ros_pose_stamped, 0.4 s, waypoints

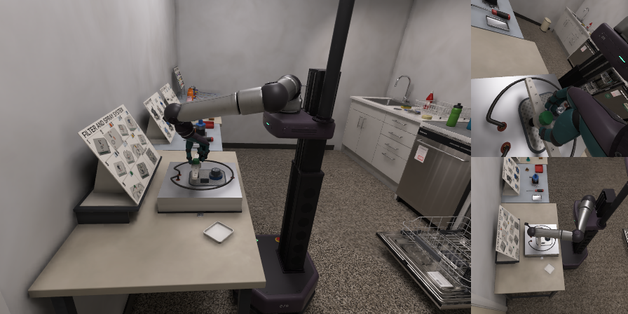R 467 160 156, 4 3 -100, -77 -64 -5, 39, tips 15 20 125, 24 74 125, 6 75 125, -10 41 62, -22 40 56. Base. Camera 415 1124 589, -11 -91 -40, -99 9 6
pose: {position: {x: 0.4674, y: 0.1597, z: 0.1561}, orientation: {x: -0.906, y: 0.423, z: -0.011, w: 0.023}}
gripper: {position: 0.0391}
thumb: {thumb_x: 0.0148, thumb_y: 0.0201, thumb_z: 0.1247}
index: {index_x: 0.0244, index_y: 0.0737, index_z: 0.1251}
middle: {middle_x: 0.0061, middle_y: 0.0748, middle_z: 0.1246}
ring: {ring_x: -0.0103, ring_y: 0.0410, ring_z: 0.0624}
little: {little_x: -0.0219, little_y: 0.0400, little_z: 0.0563}
base: {forward: 0.0000, left: 0.0000, turn_left: 0.000}

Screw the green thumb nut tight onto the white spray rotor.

pose: {position: {x: 0.4682, y: 0.1592, z: 0.1598}, orientation: {x: -0.999, y: 0.031, z: 0.000, w: 0.026}}
gripper: {position: 0.0383}
thumb: {thumb_x: 0.0149, thumb_y: 0.0204, thumb_z: 0.1248}
index: {index_x: 0.0234, index_y: 0.0737, index_z: 0.1251}
middle: {middle_x: 0.0061, middle_y: 0.0736, middle_z: 0.1248}
ring: {ring_x: -0.0103, ring_y: 0.0409, ring_z: 0.0652}
little: {little_x: -0.0218, little_y: 0.0401, little_z: 0.0577}
base: {forward: 0.0001, left: 0.0001, turn_left: 0.000}
